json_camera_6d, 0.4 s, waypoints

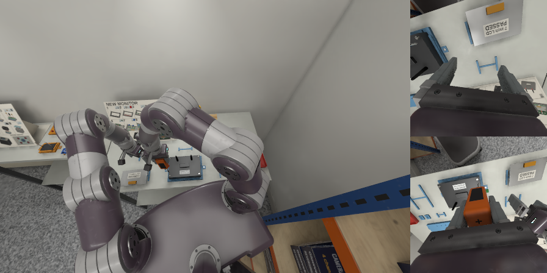R -215 120 738, 0 54 84, -100 6 -4, 46. L -379 120 853, 0 54 84, -94 -29 19, 94. Base. Camera 926, 0 -55 -84
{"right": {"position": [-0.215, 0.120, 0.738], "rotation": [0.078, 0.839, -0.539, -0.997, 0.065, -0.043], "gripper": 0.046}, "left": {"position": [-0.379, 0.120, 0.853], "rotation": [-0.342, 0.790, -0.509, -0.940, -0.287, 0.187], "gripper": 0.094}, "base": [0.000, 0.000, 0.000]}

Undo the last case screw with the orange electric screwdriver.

{"right": {"position": [-0.221, 0.055, 0.780], "rotation": [0.078, 0.840, -0.537, -0.997, 0.065, -0.043], "gripper": 0.036}, "left": {"position": [-0.379, 0.120, 0.854], "rotation": [-0.342, 0.789, -0.510, -0.940, -0.287, 0.187], "gripper": 0.094}, "base": [0.000, 0.000, 0.000]}
